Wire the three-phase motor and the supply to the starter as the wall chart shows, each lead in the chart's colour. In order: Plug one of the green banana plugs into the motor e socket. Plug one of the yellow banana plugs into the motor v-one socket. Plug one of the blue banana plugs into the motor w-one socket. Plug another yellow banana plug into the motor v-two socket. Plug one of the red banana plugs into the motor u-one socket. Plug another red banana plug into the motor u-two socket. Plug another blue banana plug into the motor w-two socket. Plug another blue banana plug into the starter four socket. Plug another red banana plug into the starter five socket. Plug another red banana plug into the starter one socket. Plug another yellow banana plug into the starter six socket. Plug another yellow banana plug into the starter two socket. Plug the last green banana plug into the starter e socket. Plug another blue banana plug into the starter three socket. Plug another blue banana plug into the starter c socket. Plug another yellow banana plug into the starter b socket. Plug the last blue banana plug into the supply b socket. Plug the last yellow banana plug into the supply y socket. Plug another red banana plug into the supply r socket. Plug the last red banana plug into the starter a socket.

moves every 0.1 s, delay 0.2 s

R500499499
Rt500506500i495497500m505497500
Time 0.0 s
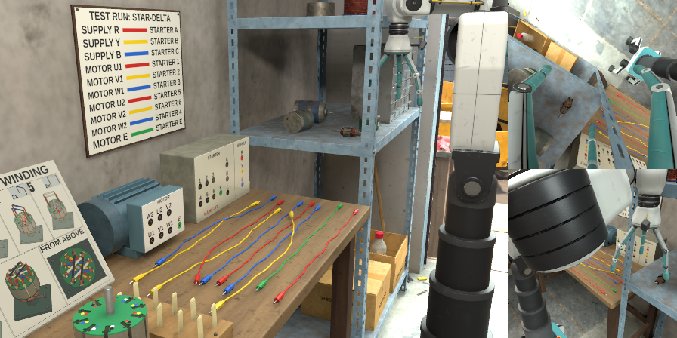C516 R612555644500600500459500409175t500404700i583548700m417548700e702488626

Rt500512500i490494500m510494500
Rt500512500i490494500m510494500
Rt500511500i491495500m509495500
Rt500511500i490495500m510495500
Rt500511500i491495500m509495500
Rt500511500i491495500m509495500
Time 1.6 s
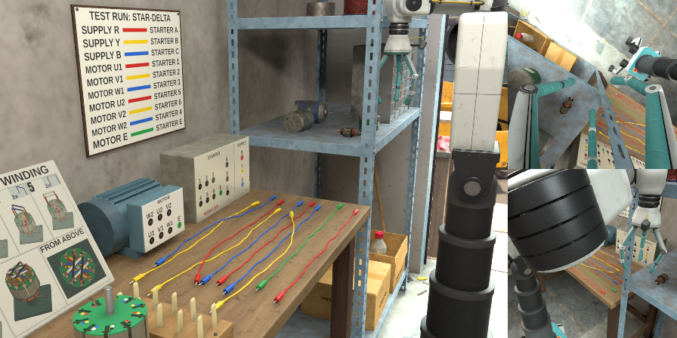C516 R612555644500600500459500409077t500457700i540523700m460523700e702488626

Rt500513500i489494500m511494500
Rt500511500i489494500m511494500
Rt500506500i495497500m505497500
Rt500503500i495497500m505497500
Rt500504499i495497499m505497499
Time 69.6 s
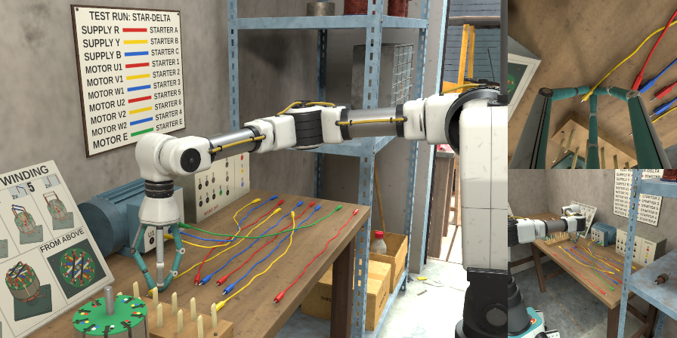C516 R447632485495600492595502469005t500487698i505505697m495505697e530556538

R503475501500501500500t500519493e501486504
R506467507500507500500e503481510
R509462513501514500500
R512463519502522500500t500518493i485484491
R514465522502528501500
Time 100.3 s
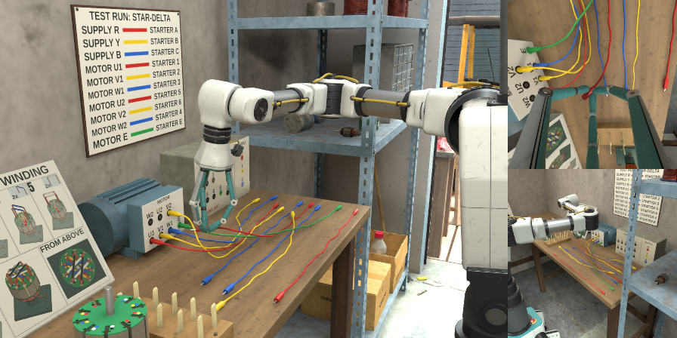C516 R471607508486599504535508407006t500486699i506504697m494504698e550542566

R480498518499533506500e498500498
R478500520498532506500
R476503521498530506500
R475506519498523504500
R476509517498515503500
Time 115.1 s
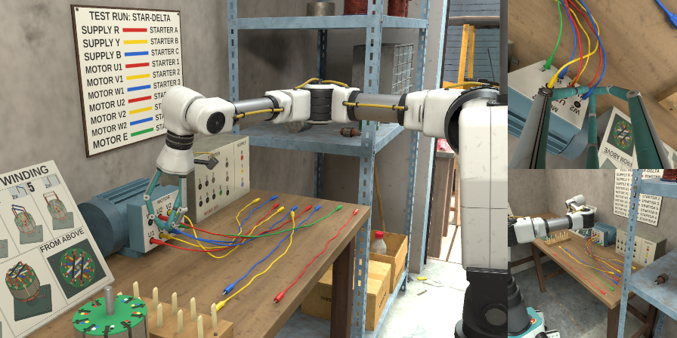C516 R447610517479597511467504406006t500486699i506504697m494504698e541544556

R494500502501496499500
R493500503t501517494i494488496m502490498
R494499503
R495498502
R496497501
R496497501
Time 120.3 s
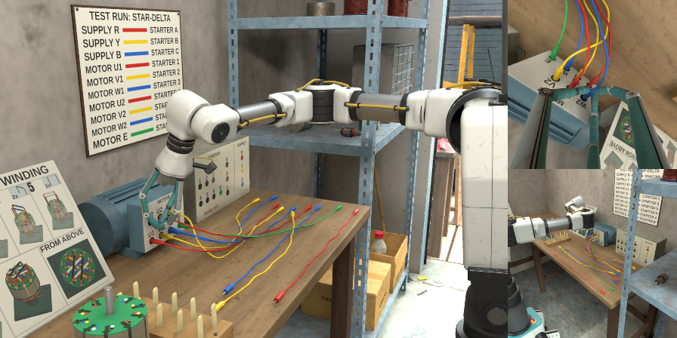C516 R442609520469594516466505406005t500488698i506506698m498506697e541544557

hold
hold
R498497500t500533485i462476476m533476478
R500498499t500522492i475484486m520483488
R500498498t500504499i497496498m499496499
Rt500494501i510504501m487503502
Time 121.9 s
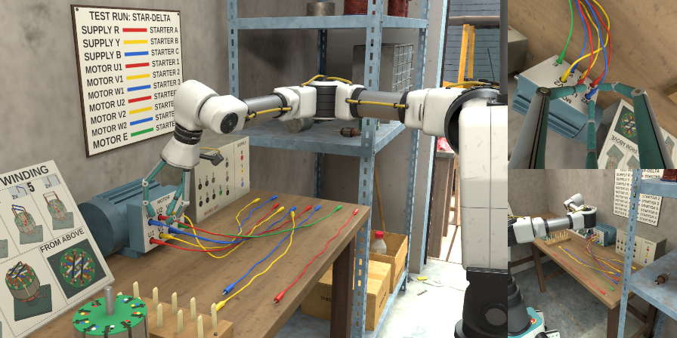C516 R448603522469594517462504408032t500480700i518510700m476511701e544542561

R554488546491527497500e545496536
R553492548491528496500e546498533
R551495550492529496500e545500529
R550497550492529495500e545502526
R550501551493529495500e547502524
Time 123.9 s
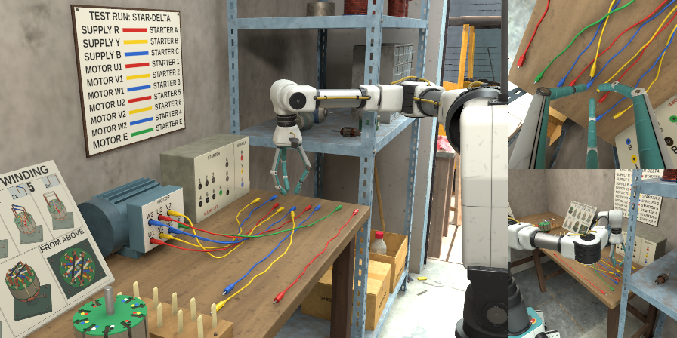C516 R525617602505600508405502532027t500480700i518510700m482510700e614547594

hold
hold
R500508500t500504500i497498500m504498500
R500517502t500504499i496498499m505498499
R501525502t500510497i488493496m512493496
R501526502t500502499i498499499m502499499
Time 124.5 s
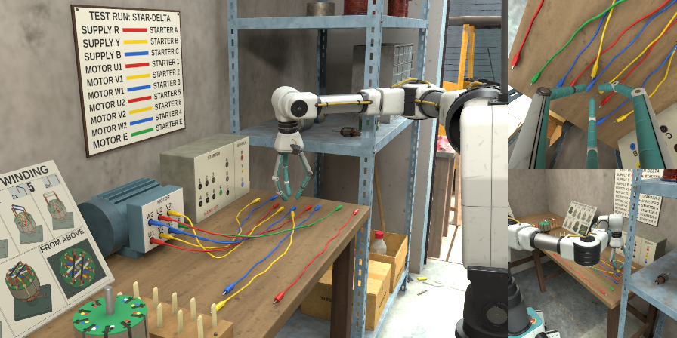C516 R526621603505600508405502532025t500482700i517510700m483509700e615548594

R501522501t500506499i493496498m508496498e501504500
R501517500t500496502i504502502m495503502
R500509500501500501500
Ri502501502m496502502
Ri503501501
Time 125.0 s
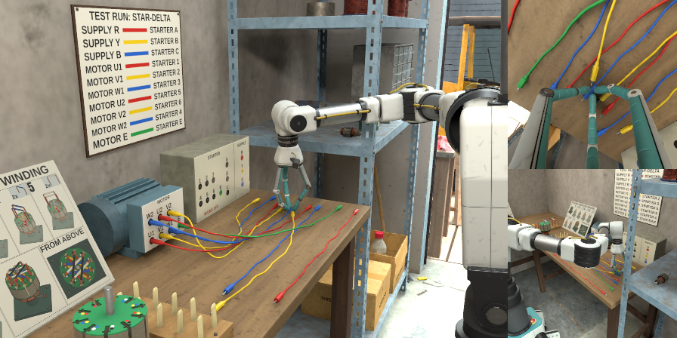C516 R526631604505600508405502532008t500488698i509505697m492505698e615550593

Rt500508498i494497498m509494497
Rt500515495i485492494m518489492
Rt500520493i479488491m522487490
Rt500519493i483488492m515489492
R501502499i483487492m512488494
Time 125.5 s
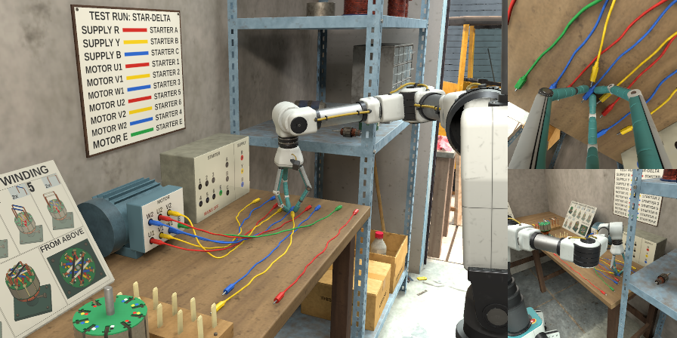C516 R526632604504600509405501532008t500486699i507506697m494505698e615551593

hold
Ri484487492
hold
Ri484486492m511487494
R501498499
R501493499
R500486499i485485491m510486494
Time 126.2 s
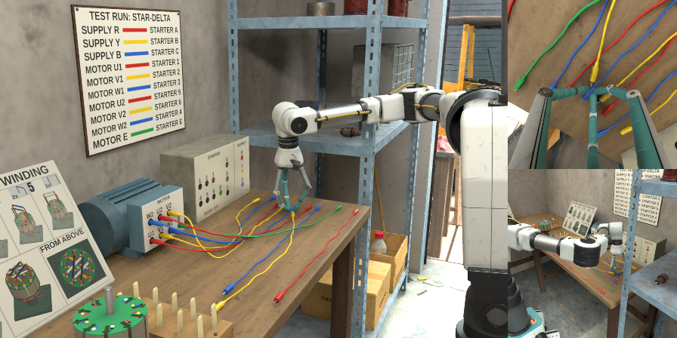C516 R526632604504600509405501532005t500487698i506505697m496505697e615551593

R498477497500499500500t500517495i489487494m507488496
R494469492500494501500t500513496i493489496m503491498
R489465488500489501500t500515495m503491498
R483467483500481501500
R479471480500475501500t500516494
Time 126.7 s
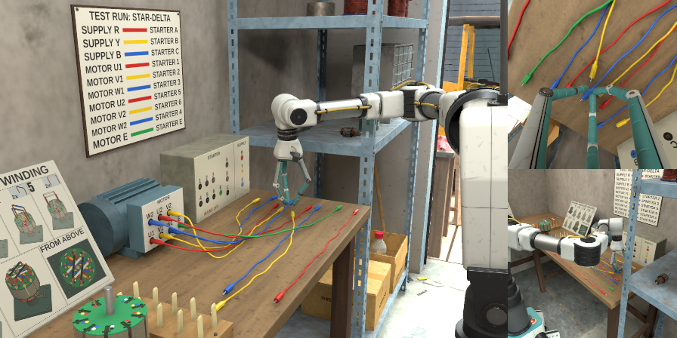C516 R525625603503600509404501529006t500486699i506504697m494504698e615549594

R475477478500471502500
R475482477501469502500e485494499
R474486477501469503500t500516494i493488495m503490497
R474488477502469503500
R474492477502469503500t500517494i494488495m502490498
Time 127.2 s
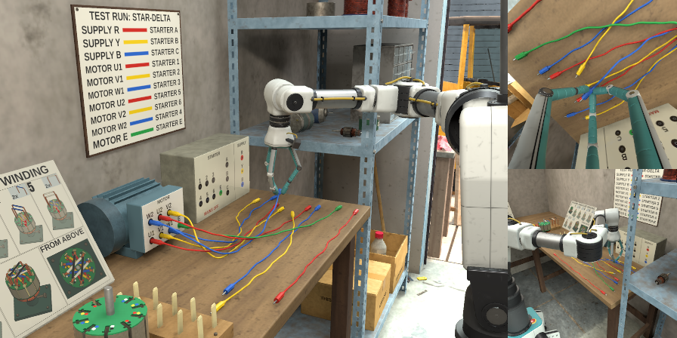C516 R515614595497600509400498490006t500486698i506504697m494504698e609547593

R472494477503469503500
R472496478504469503500
R471498478504469503500
R470500479505469502500
R468502480505469502500e478501496
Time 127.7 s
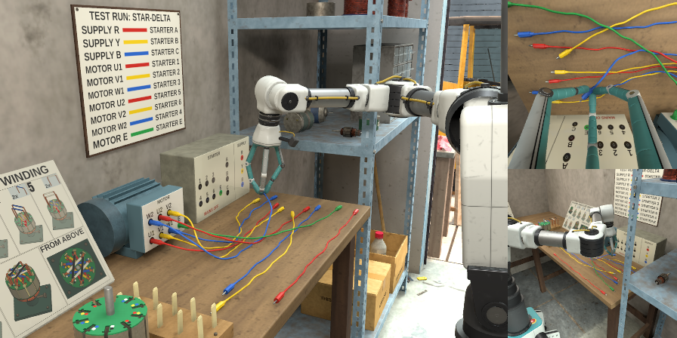C516 R502612586489599510416496446006t500486698i506504697m494504698e602546592

R466504482506469502500e475501495
R465505483506470502500e474501494
R464508486506472501500
R464509490505476501500
R466512495504483501500
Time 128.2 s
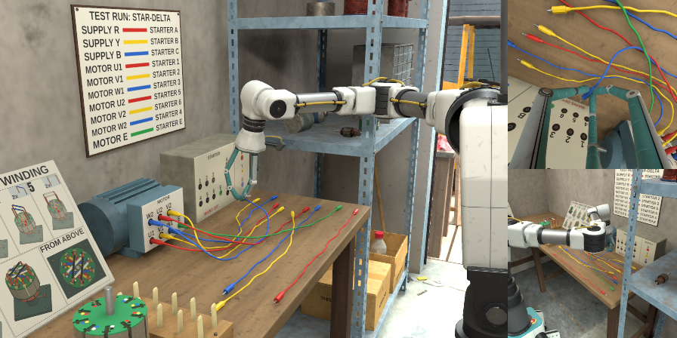C516 R488614578481598511449500414006t500486698i506504697m494504698e592547590

R470512499503489501500
R475511503
R480509504
R488505503
R495502501500500500500
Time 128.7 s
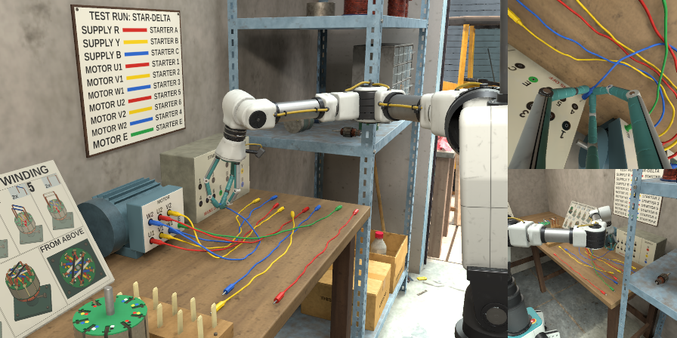C516 R474619577479597511468504405006t500486698i506504697m494504698e580549586

hold
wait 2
R498498501501499500500
R495498503501498500500
R493499504501497500500
R493499504
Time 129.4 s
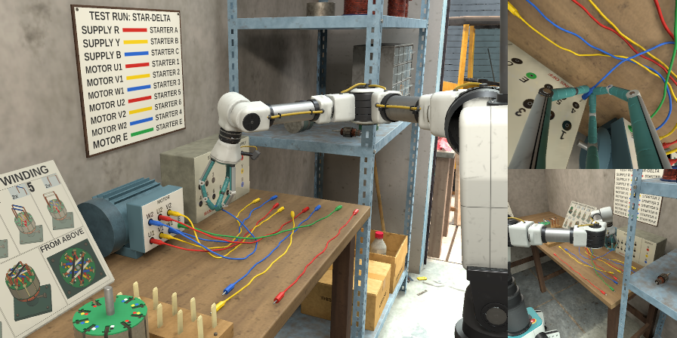C516 R471620578479597511468504405006t500486698i506504697m494504698e578550585

R494499503500498499500
R495498502
R495498501
R496497501
R496496501
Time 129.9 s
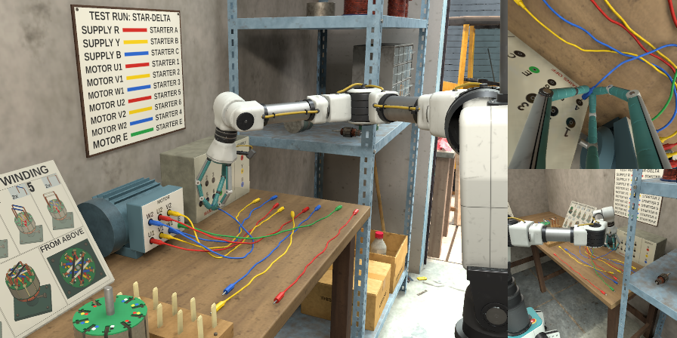C516 R468620580479597511471504404006t500486698i506504697m494504698e575550584

R496495501i495488496m501490498
R495495502t501518493i493487495m502490497
R495495502501500501500t501520493i491485494m504488497
R495496501t501521492i488483493m506486496
Rt501521492i487483492m507486495
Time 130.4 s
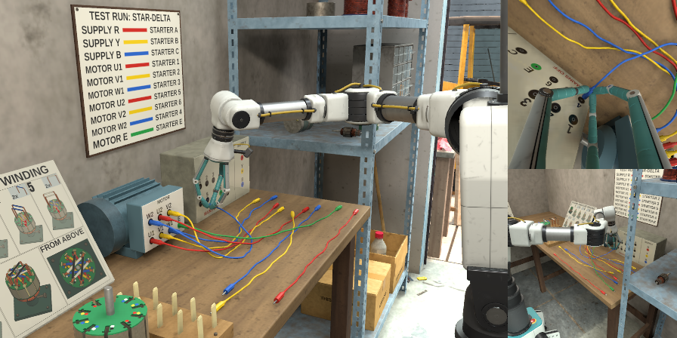C516 R467620580480597510471504404006t500486698i506505697m494504698e573550583

Rt501520493i487483492m506486495
Rt501520492
hold
Rt501520492i487483492m505486495
hold
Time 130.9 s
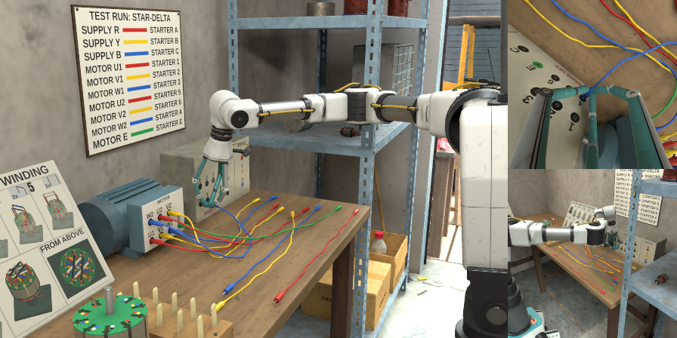C516 R466619581480597511471505404005t500486698i506504697m495504698e573550583

Rt501515494i490488494m504492497
R499498499t500505498i497496498m501497499
R500498499t500499500i501500500m499500500
R502499499502501504500t500499500i501501500m499500500
R503500498503502507500t500499500i501501500m498501500
R505501498504503509500t500499500i501500500m497501500e520504509
R505501498504503510500t500499500i501500500
hold
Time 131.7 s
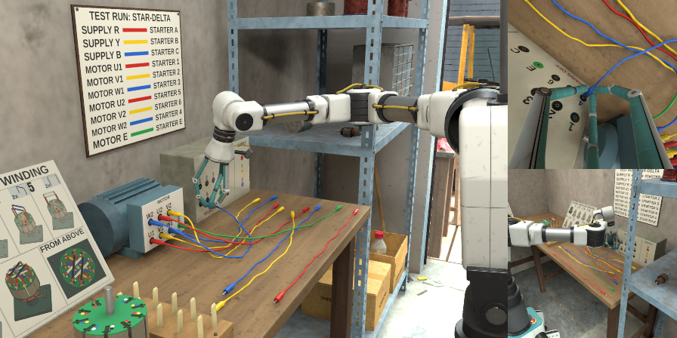C516 R466619581475596513470505405010t500483698i509506697m494505698e575550584

Rt500501500
R500499498500501501500t500502500i501499500
Rt500500501i503500502m499500502
R501499499t500503501i500499502m500499502
R501499499i503502501m501498501
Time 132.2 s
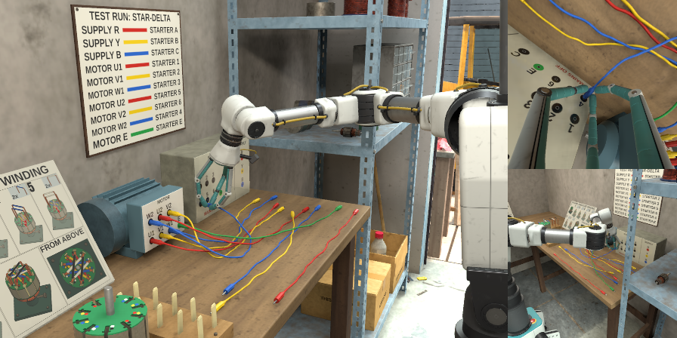C516 R466620581468593517467505406012t500484699i509506697m492506698e580551586

Rt500505500i502502500m500499500
Rt500505498i493496498m508495497
Rt500515494i479488492m520487490
Rt500524489i469481484m532480482
Rt500527488i473482485m529479483
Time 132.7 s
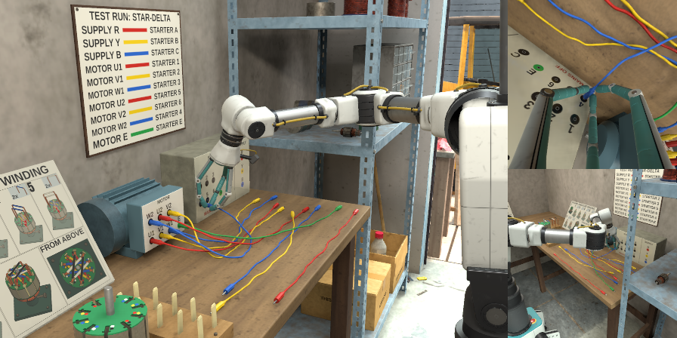C516 R467620581468593517466505406010t500486699i509506699m493506699e580551586

Rm526479484
Rt500525489i474482485
Rm525478484
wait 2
R499498499t500532485i467477479m532473478
R498497499t500533484i465476477m533472476
R496497500t500534484i464475477m533471476
R494497501
R493497502t500533485m532470477
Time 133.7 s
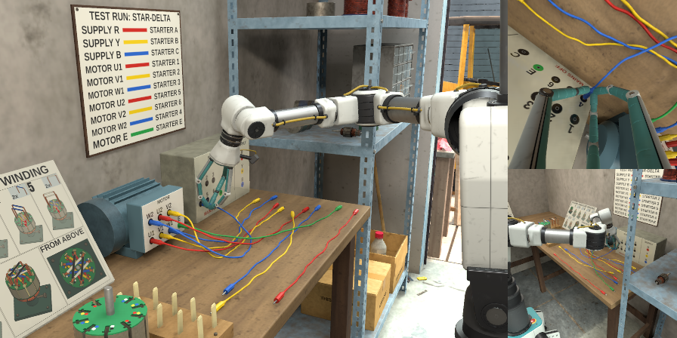C516 R466620581468593517466505406004t500488698i506505697m498505697e580551586

R492497502
R491497502
R491497503m530470477
hold
R494498501i461477476m536476475
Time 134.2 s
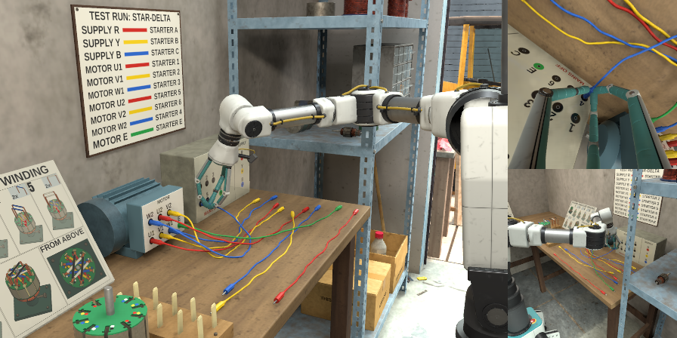C516 R466620581469594516466505406004t500487698i507504698m499504697e578551585

hold
hold
R497498499t500525489i469482483m527481483
R500499498t500509497i489493495m510493495
Rt500499500i501500500m499500500
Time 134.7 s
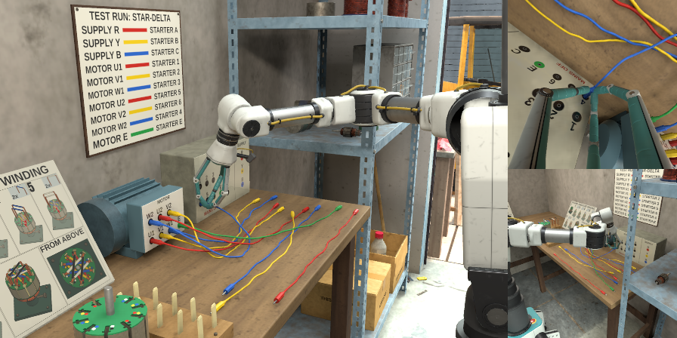C516 R465620582469594517466505406004t500488698i507505698m499505697e577551585

R500499498t500499500i501500500m499500500
Rt500499500i501500500m499500500
Rt500499500i501500500m498501500
Rt500497500i503501500m497501500
Rm497501500
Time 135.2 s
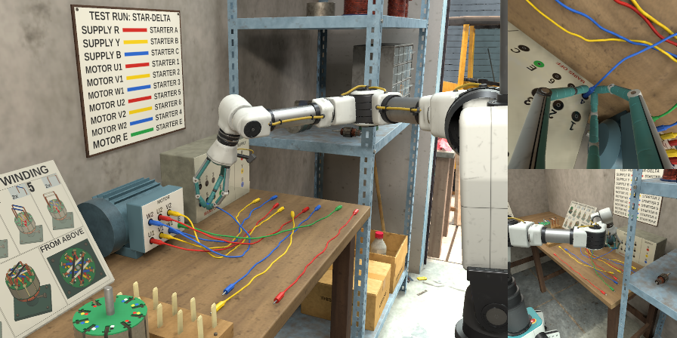C516 R465619581468593517466505406009t500485698i509506698m497506698e578551585

Rt500500499i501500500m500500499
R505493498t500498501i504502501m492503501
R511484496i504503501m490503502
R522475496499504500500t500499502i504503501m490502502
R533469497496510500500t500500501m495501501
